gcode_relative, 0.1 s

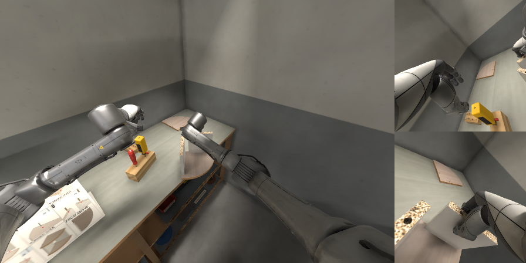R 833 -31 150, 4 -9 -100, 100 1 4, 12, tips 16 33 134, 25 62 136, 6 62 136, -11 63 131. L 691 253 359, 42 12 -90, -91 9 -41, 53, tips 13 -16 134, 25 -85 135, 6 -86 135, -11 -86 131. Base. Head -3 37. Camera 145 -2 719, 80 -4 -60, -4 -100 0

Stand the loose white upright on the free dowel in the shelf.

T1 G91 G1 X0.0 Y0.0 Z0.0 A0.0 B0.0 C0.0 S14.9
T1 M100 (thumb) -0.2 -2.4 -0.3
T1 M100 (index) 0.0 2.8 -0.3
T1 M100 (middle) 0.1 2.6 -0.2
T1 M100 (ring) 0.0 2.8 0.3
T2 G91 G1 X0.0 Y0.0 Z0.0 A0.0 B0.0 C0.0 S53.9
